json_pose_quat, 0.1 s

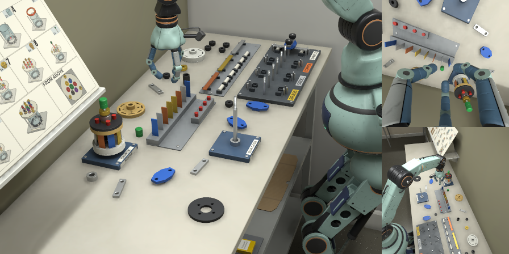R 526 223 215, 1 1 -100, 41 91 1, 38, tips 0 -27 146, 24 13 147, -23 14 146. Base. Camera 232 1721 977, 13 -84 -52, -99 -13 -4
{"arm": {"position": [0.526, 0.223, 0.215], "rotation": [0.004, 0.210, 0.978, 0.005], "gripper": 0.038, "thumb": [0.000, -0.027, 0.146], "index": [0.024, 0.013, 0.147], "middle": [-0.023, 0.014, 0.146]}, "base": [0.000, 0.000, 0.000]}

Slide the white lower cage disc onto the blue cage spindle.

{"arm": {"position": [0.531, 0.175, 0.209], "rotation": [0.004, 0.195, 0.981, 0.005], "gripper": 0.039, "thumb": [0.000, -0.028, 0.146], "index": [0.023, 0.013, 0.147], "middle": [-0.024, 0.014, 0.146]}}
